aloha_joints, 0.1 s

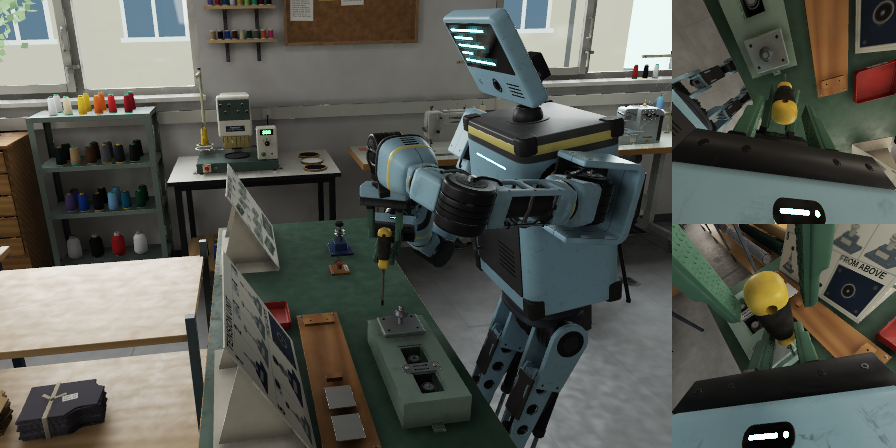R joints 31 1 -34 126 -149 86 173, 391 61 1069, 42 73 -54, 87 -50 1, 28. L joints 106 25 -83 106 99 -97 -38, 392 65 1134, 0 0 -100, 87 -50 0, 54. Torso joints 512. Base. Camera 711 1286 1619, -15 -93 -34, -99 17 -2
[1.852, 0.429, -1.449, 1.849, 1.727, -1.700, -0.657, 0.49, 0.541, 0.014, -0.590, 2.206, -2.609, 1.500, 3.015, 0.25, 0.512, 0.000, 0.000, 0.000]

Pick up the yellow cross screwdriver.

[1.833, 0.432, -1.461, 1.858, 1.706, -1.685, -0.655, 0.49, 0.541, 0.014, -0.590, 2.206, -2.608, 1.500, 3.015, 0.15, 0.512, 0.000, 0.000, 0.000]
